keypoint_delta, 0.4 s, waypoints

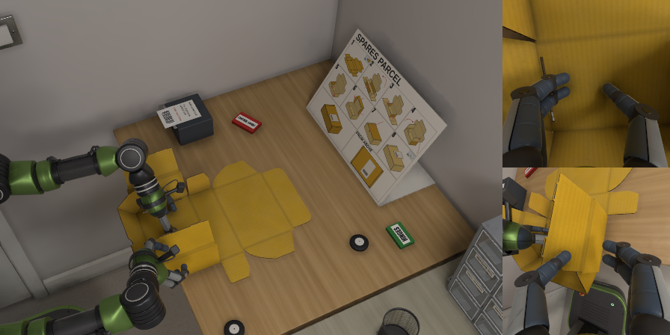R -190 1247 720, 30 74 60, 60 34 -73, 46, tips 0 -31 146, 12 32 147, -12 31 147. L -216 1339 897, 26 96 11, 25 5 -97, 47, tips 0 33 146, 12 -32 147, -12 -31 147. Base. Camera 2121, 0 78 63, 100 0 0

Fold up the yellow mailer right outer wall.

R487514529497498503502502497t500497500i500501500m500501500 L500512500500502497497501506t500505501m500499501 B500500500
